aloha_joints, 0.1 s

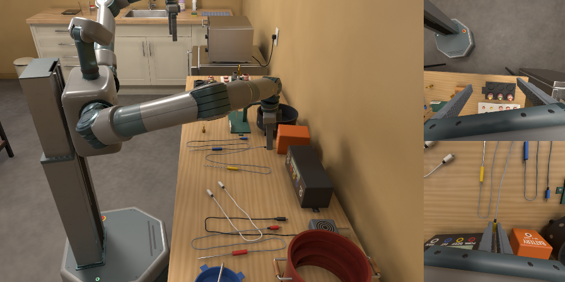R joints 117 30 -122 82 111 -74 66, 716 -238 95, 10 -4 -99, 39 92 0, 11. L joints -3 124 18 86 124 -104 7, 444 574 341, 0 0 -100, 0 100 0, 128. Torso joints 602. Base. Camera 230 -1222 814, 20 81 -55, 97 -23 1
[-0.059, 2.169, 0.318, 1.510, 2.172, -1.807, 0.129, 1.00, 2.041, 0.523, -2.136, 1.424, 1.929, -1.295, 1.159, 0.09, 0.602, 0.000, 0.000, 0.000]

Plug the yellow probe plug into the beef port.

[-0.060, 2.169, 0.318, 1.511, 2.171, -1.805, 0.131, 1.00, 2.058, 0.560, -2.132, 1.412, 1.933, -1.321, 1.077, 0.00, 0.603, 0.000, 0.000, 0.000]
